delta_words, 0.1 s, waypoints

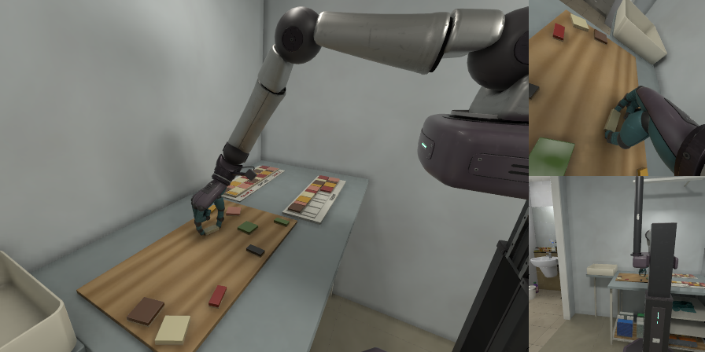R -152 387 600, 0 100 0, -71 0 -70, 26, tips 15 17 124, 15 73 125, 6 44 71, -10 40 63, -21 39 57. Base. Camera 1212, 1 35 94, 100 -2 0

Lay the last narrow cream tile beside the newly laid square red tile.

R right 3 up 14 away 2 tipaway 0 close 14t501513498i501489498m500500498r500500498l501500498 B500500500
